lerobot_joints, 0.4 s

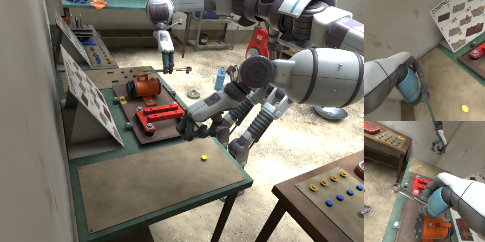R joints 95 58 -76 127 88 -58 -6, 531 -87 176, -10 1 -100, 30 95 -2, 14, tips 21 41 153, 34 75 154, 9 76 154. L joints 91 82 -74 119 61 -54 40, 651 417 173, 0 0 -100, -100 9 0, 10, tips 24 -37 133, 26 -80 135, 9 -54 93. Torso joints 452. Base. Camera 979 856 608, -42 -70 -57, -89 44 12
{"right_j1.pos": 94.6, "right_j2.pos": 58.1, "right_j3.pos": -75.5, "right_j4.pos": 126.9, "right_j5.pos": 88.0, "right_j6.pos": -58.1, "right_j7.pos": -6.1, "right_grip.pos": 12, "right_thumb_x.pos": 21.1, "right_thumb_y.pos": 40.7, "right_thumb_z.pos": 152.6, "right_index_x.pos": 33.9, "right_index_y.pos": 75.0, "right_index_z.pos": 154.2, "right_middle_x.pos": 8.5, "right_middle_y.pos": 75.5, "right_middle_z.pos": 154.2, "left_j1.pos": 91.4, "left_j2.pos": 82.3, "left_j3.pos": -73.6, "left_j4.pos": 118.9, "left_j5.pos": 60.7, "left_j6.pos": -54.0, "left_j7.pos": 39.9, "left_grip.pos": 8, "left_thumb_x.pos": 24.4, "left_thumb_y.pos": -36.5, "left_thumb_z.pos": 133.3, "left_index_x.pos": 26.3, "left_index_y.pos": -79.8, "left_index_z.pos": 135.2, "left_middle_x.pos": 8.6, "left_middle_y.pos": -54.2, "left_middle_z.pos": 92.8, "t1.pos": 452.5, "forward.pos": 0.0, "left.pos": 0.0, "turn_left.pos": 0.0}

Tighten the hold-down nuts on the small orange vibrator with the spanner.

{"right_j1.pos": 90.1, "right_j2.pos": 54.8, "right_j3.pos": -79.2, "right_j4.pos": 125.5, "right_j5.pos": 90.3, "right_j6.pos": -56.5, "right_j7.pos": -19.7, "right_grip.pos": 1, "right_thumb_x.pos": 23.9, "right_thumb_y.pos": 62.5, "right_thumb_z.pos": 145.4, "right_index_x.pos": 31.5, "right_index_y.pos": 65.0, "right_index_z.pos": 151.3, "right_middle_x.pos": 7.9, "right_middle_y.pos": 65.3, "right_middle_z.pos": 150.0, "left_j1.pos": 91.4, "left_j2.pos": 82.3, "left_j3.pos": -73.6, "left_j4.pos": 118.9, "left_j5.pos": 60.6, "left_j6.pos": -54.0, "left_j7.pos": 39.9, "left_grip.pos": 9, "left_thumb_x.pos": 24.6, "left_thumb_y.pos": -36.4, "left_thumb_z.pos": 133.3, "left_index_x.pos": 26.1, "left_index_y.pos": -80.0, "left_index_z.pos": 135.1, "left_middle_x.pos": 8.6, "left_middle_y.pos": -54.2, "left_middle_z.pos": 92.1, "t1.pos": 452.6, "forward.pos": 0.1, "left.pos": 0.1, "turn_left.pos": 0.0}
